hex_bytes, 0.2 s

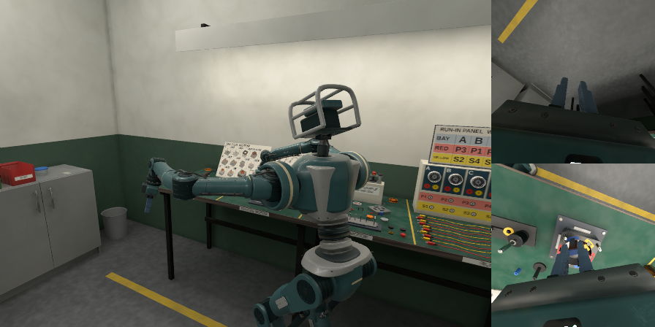R 118 520 1495, -2 100 1, -100 -2 -6, 17. L -432 482 1106, -26 96 -4, 27 3 -96, 22. Base. Camera 611, 0 23 97, 100 -2 0

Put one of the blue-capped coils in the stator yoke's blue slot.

8027FE893800800800EE6800800800800800800CD2800800800
